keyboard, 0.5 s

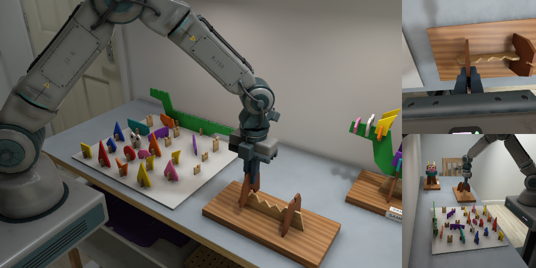R 117 529 733, -1 100 0, 80 0 -60, 5. Base. Camera 653, -1 48 88, 100 2 0

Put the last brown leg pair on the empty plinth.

> f21 w1 x5
